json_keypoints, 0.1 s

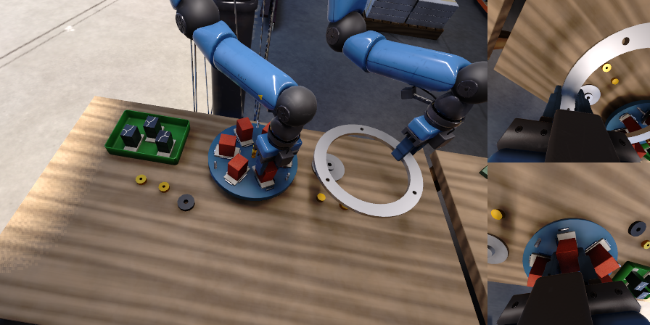R 490 85 120, -3 -8 -100, 33 -94 7, 35. L 479 437 175, 0 0 -100, 33 -94 0, 29. Base. Camera 838 -37 673, -54 9 -83, 4 100 8
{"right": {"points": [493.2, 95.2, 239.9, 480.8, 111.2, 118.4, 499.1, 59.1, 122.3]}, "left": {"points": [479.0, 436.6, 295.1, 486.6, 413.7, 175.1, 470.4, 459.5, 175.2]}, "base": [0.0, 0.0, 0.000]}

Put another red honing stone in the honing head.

{"right": {"points": [494.3, 98.9, 238.6, 483.9, 110.5, 117.4, 498.9, 67.8, 120.6]}, "left": {"points": [477.4, 437.5, 297.7, 484.1, 417.5, 178.0, 471.5, 453.1, 177.4]}, "base": [-0.1, -0.1, 0.000]}
